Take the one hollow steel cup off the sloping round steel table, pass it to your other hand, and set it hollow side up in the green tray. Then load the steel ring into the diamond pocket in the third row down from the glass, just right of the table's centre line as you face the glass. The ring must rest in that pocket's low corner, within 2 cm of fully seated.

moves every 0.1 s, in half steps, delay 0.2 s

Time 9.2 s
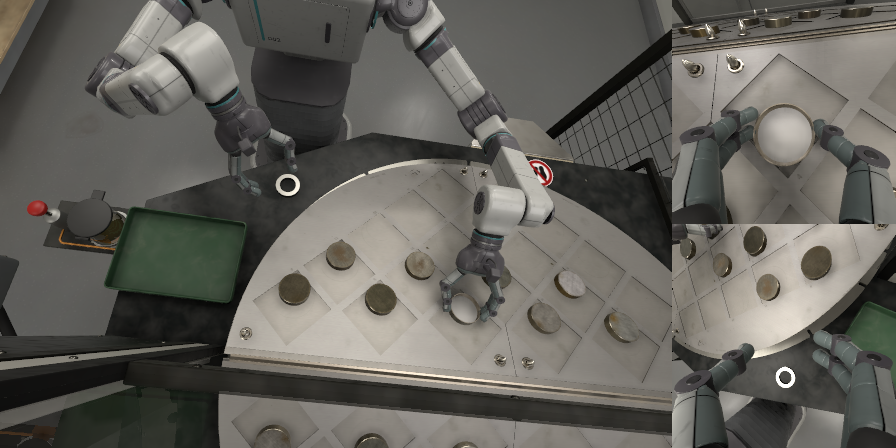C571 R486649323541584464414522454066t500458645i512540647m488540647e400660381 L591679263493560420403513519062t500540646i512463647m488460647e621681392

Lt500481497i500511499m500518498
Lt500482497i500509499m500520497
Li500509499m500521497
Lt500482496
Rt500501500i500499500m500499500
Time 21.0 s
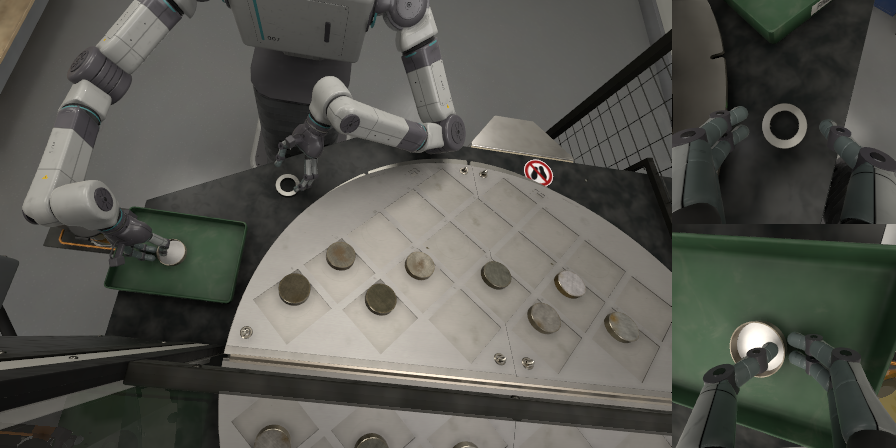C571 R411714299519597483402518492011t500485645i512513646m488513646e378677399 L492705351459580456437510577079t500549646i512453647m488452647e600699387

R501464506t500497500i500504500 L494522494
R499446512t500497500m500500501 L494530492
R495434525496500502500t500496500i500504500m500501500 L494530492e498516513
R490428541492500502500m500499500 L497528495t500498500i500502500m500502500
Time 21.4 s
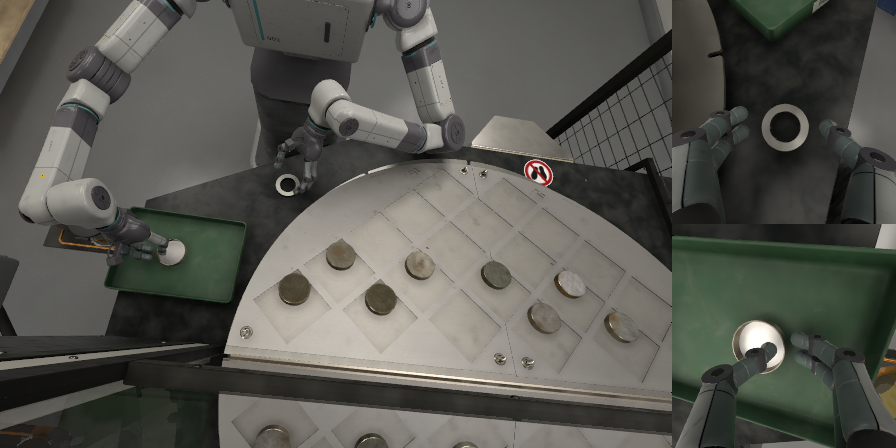C571 R411711299519597483402518492018t500483645i512516646m488520647e378675399 L491707350459580456437510577079t500549646i512453647m488452647e600700387

R484428559486498503500t500495500i500505500m500503499 L499522498t500495500i500505500m500505500
R477436571478498505500t500498500i500502500m500501499 L500516500t500493500i500507500m500506500
R474444579472498506500t500495500i500505500m500505500 L501510502t500489500i500511500m500511500
R472446583471498504500t500498500i500502500m500502500 L501506502i500512500m500512500
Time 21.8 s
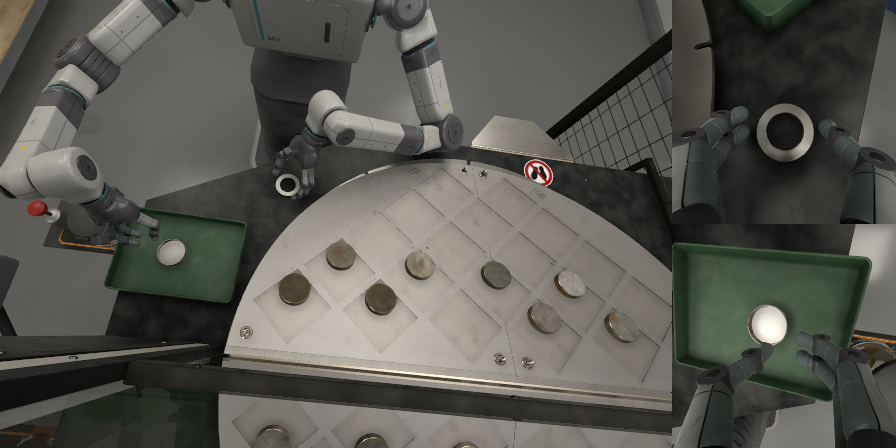C571 R409697306518596477402516491025t500479645i512520646m488521647e371672405 L490713349459580456437510577076t500547646i512454647m488454647e600702390

R470446584469500505500t500494500i500506500m500506500 Lt500501500i500512500m500512500
R472448583470500507500t500498500i500502500m500502500 L503502501t500498500i500504500m500502500
R474448582470498507500t500494500i500507500m500506500 Lt500485497i500507498m500510498
R473448580472498506500t500498500i500502500m500502500 Lt500473494i500513496m500518496
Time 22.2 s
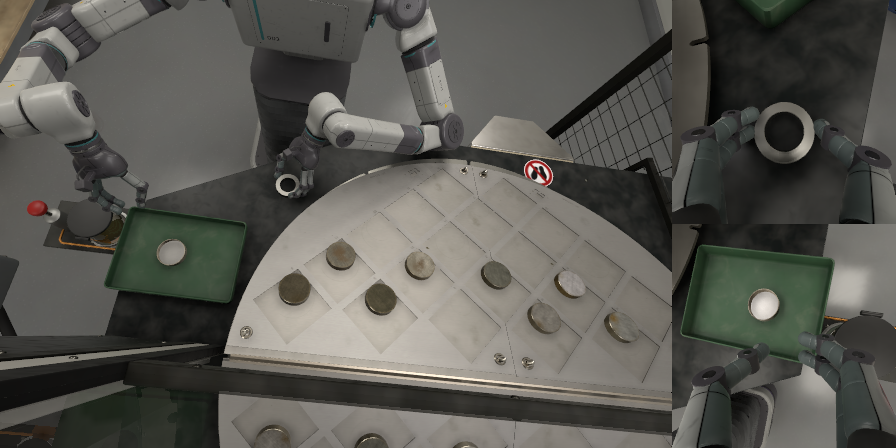C571 R402686323514589457401509487033t500475645i512524646m488524646e357670426 L490715349459580456437510577061t500542646i512467647m488461647e601702391

R478456566476498506500t500495500i500505500m500506500 Lt500468491i500517495m500524495
R487468548482498505500m500504500 Lm500526495
R494480528t500497500i500503500 Lt500472492i500511497m500534493
R498490513497500499500 Lm500538492
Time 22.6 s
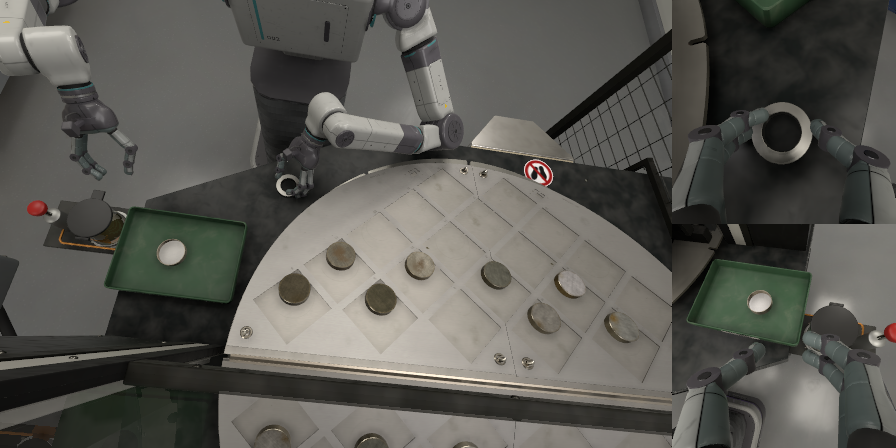C571 R396677338510579440401501486042t500470645i512529646m488529646e348656453 L490715349459580456437510577050t500535645i512479643m488458646e601702391

Lt500475493i500504500
hold
hold
hold
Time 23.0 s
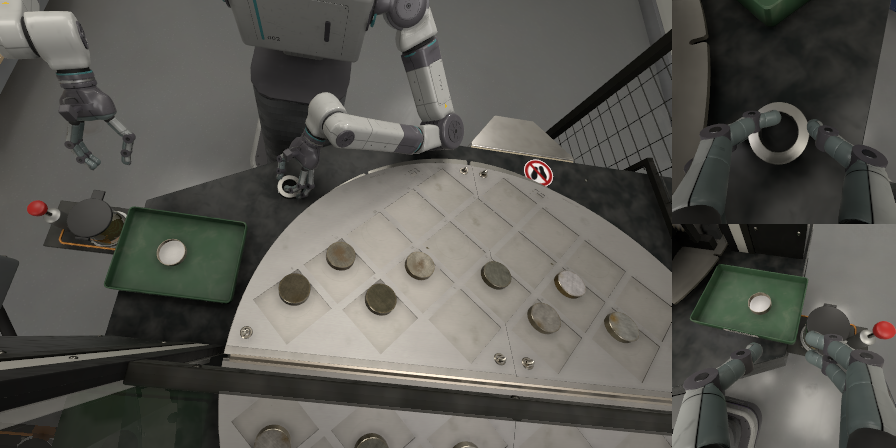C571 R395674341510577436401500485048t500467645i512531646m488532646e348648460 L490715349459580456437510577044t500533644i512489641m488456647e601702391

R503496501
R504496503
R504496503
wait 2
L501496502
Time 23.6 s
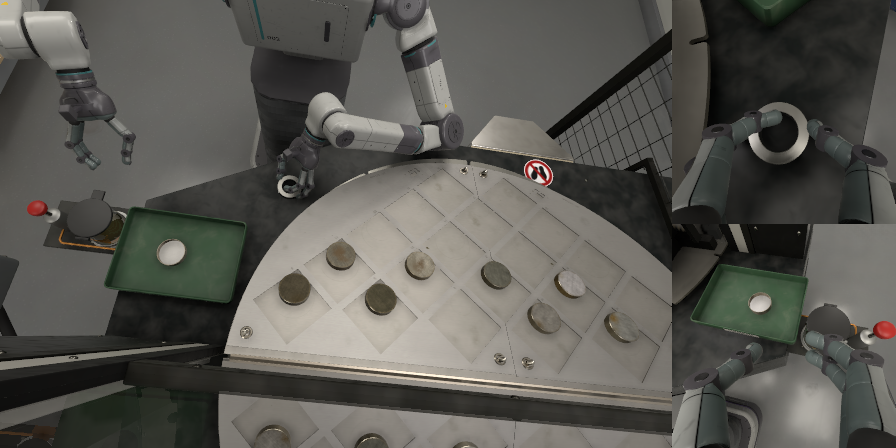C571 R396674341510577437401500485048t500467645i512532646m488532646e348648460 L490715349459580456437510577043t500533644i512490641m488456647e601702390

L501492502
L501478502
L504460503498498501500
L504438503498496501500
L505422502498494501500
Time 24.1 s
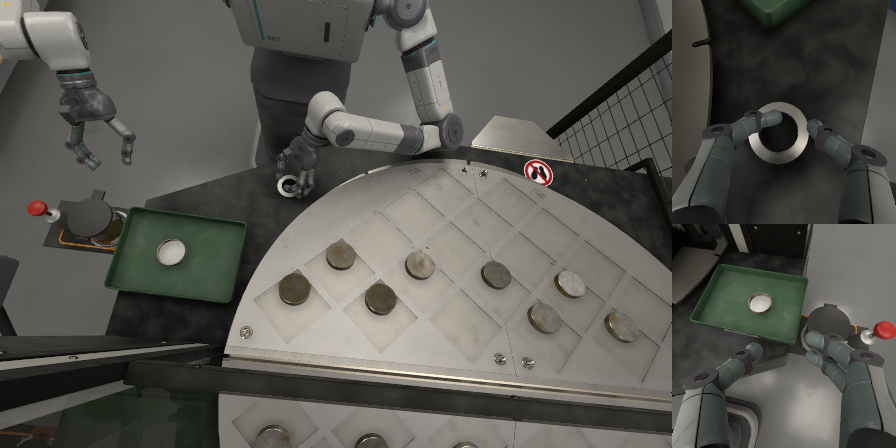C571 R396674341510577437401500485048t500467645i512532646m488532646e348648460 L490713349459580456437510577043t500533644i512490641m488456647e600702390

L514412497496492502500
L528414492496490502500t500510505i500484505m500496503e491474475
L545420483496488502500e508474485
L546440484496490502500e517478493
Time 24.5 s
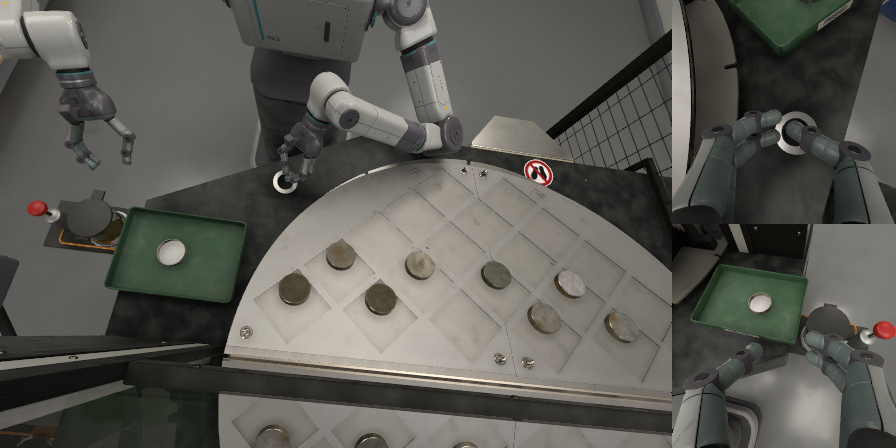C571 R395674341510577437401500485048t500467645i512532646m488532646e348648460 L492697348461579452433511573003t500510638i512489642m488491640e598697384

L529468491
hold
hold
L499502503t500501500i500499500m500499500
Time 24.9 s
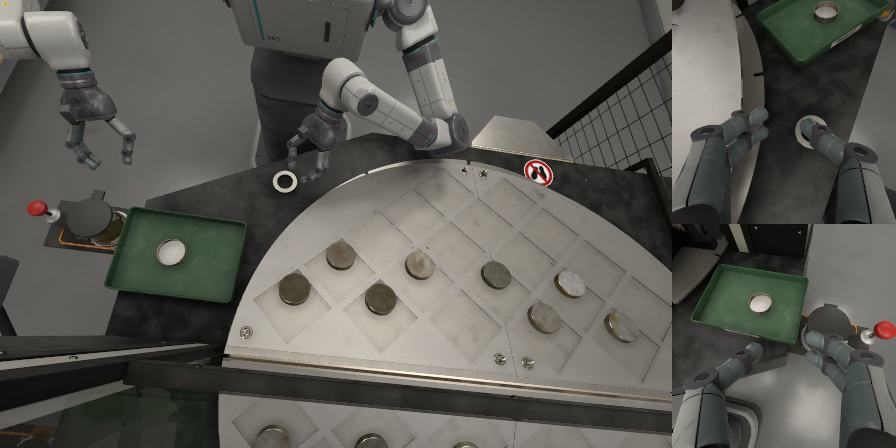C571 R396674341510577437401500485048t500467645i512532646m488532646e348648460 L499687346463577449429512569035t500527646i512474646m488475647e600693382

L498506505500502500500t500503500i500497500m500497500
L494514510t500504500i500496500m500496500
L492520511502504499500t500502500i500498500m500498500
L488524511502504499500t500505500i500495500m500495500
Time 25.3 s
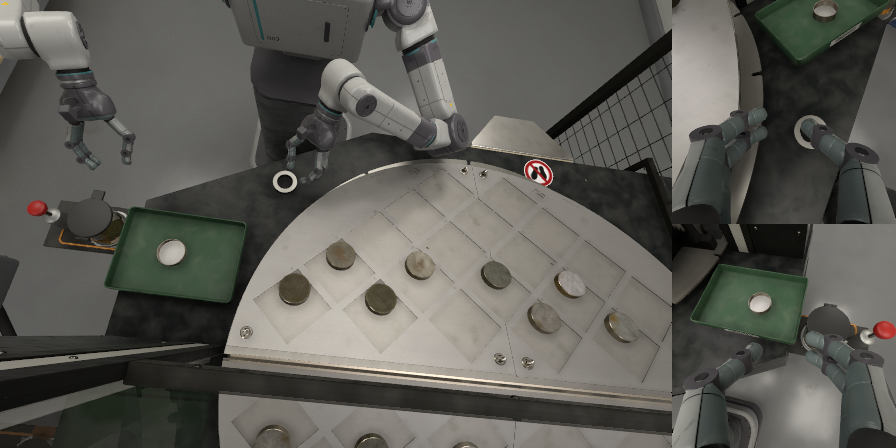C571 R396674341510577437401500485048t500467645i512532646m488532646e348648460 L498689346462577449430512570039t500529646i512473646m488473647e600693382

L488526511502504499500t500502500i500498500m500497500
L487526514502504499500t500507500i500493500m500493500
L489526513502504499500t500502500i500498500m500498500
L488526511501504502500t500507500i500493500m500493500
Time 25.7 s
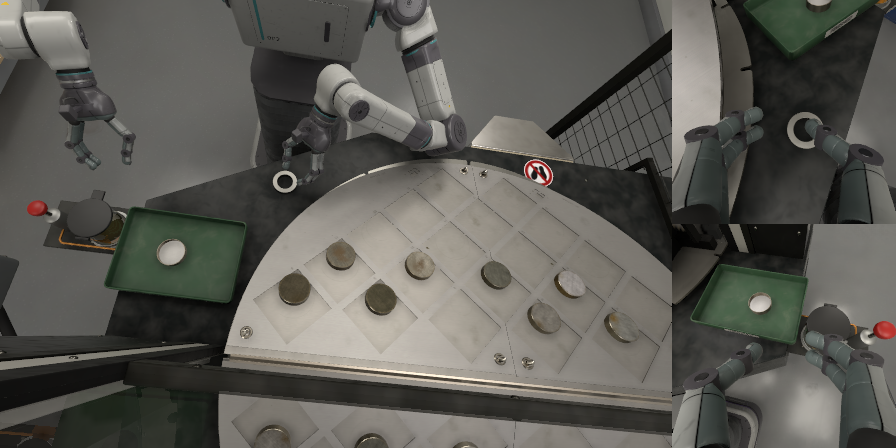C571 R396674341510577437401500485048t500467645i512532646m488532646e348648460 L496694348462578451431511572047t500533646i512469646m488469647e599695383

L488526511501506502500t500502500i500498500m500498500
L489526513502506499500t500507500i500493500m500493500
L489526513t500502500i500497500m500498500
L488524511502504499500t500507500i500493500m500493500
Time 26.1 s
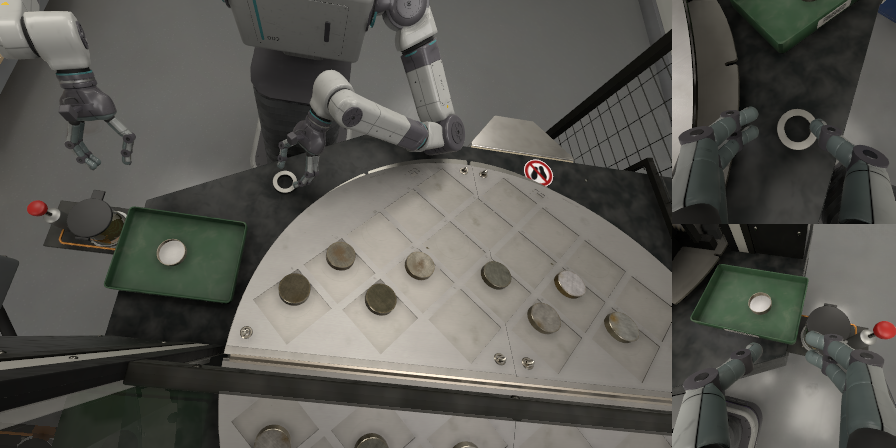C571 R396674341510577437401500485048t500467645i512532646m488532646e348648460 L493700350460579453434511574057t500538646i512464646m488464647e599698385

L488522511t500502500i500498500m500497500
L491518509500504500500t500507500i500493500m500493500
L495510507
L500504504
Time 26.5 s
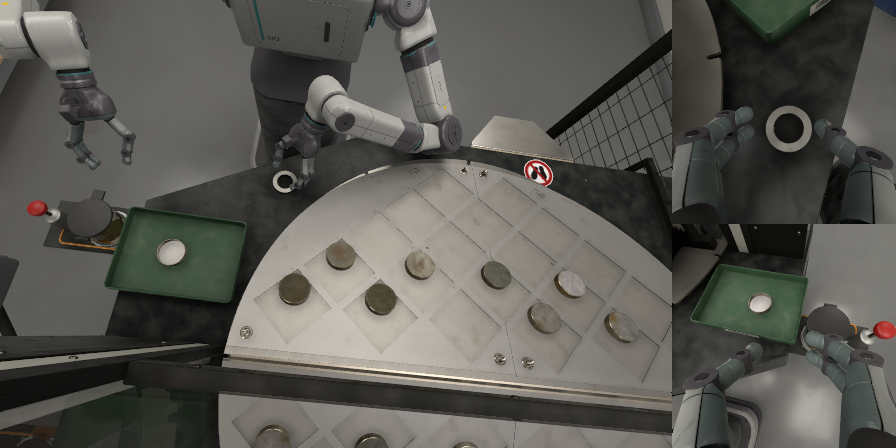C571 R396674341510577437401500485048t500467645i512532646m488532646e348648460 L490706352460580455436510576068t500543646i512458647m488458647e598700386

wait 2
Lm500499500
hold
L500506500e496508505
L498514496t500499500i500501500e495512507
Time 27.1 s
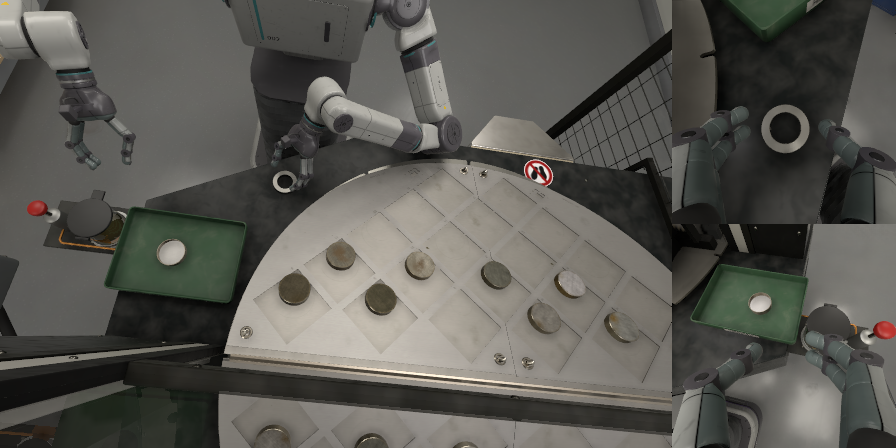C571 R396674341510577437401500485048t500467645i512532646m488532646e348648460 L489707353459580455437511577077t500548646i512454647m488454647e598700387

L495524496499500498500m500501500
L497528495t500498500i500503500m500502500
L499528498t500496500i500505500m500504500
L502522499t500493500i500508500m500507500
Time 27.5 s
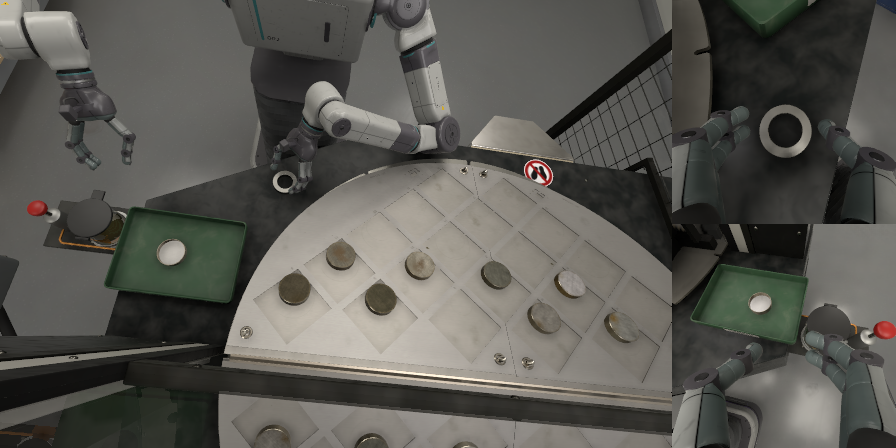C571 R396674341510577437401500485048t500467645i512532646m488532646e348648460 L488711352460580455437511577076t500547646i512454647m488454647e598702388

L504514503t500490500i500512500m500511500
L505508504t500489500i500512500m500512500
L506506503t500501500i500512500m500500499
Lt500495499i500502500m500505499
